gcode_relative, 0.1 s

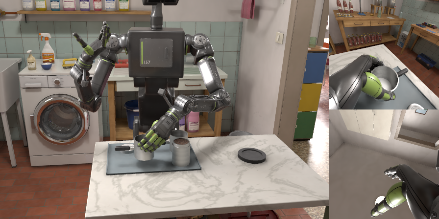R 457 -246 531, 46 -14 87, -17 95 25, 96, tips 15 -12 123, 21 106 124, 4 106 125, -13 107 122, -28 104 102. L 541 -42 114, -11 -70 -71, -99 15 1, 75, tips 15 -2 126, 21 -91 126, 4 -93 125, -13 -91 121, -28 -92 108. Base. Camera 1749 23 683, -94 1 -34, 1 100 2

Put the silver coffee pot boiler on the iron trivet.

T2 G91 G1 X2.0 Y0.6 Z0.6 A-0.4 B-0.1 C0.5 S60.0
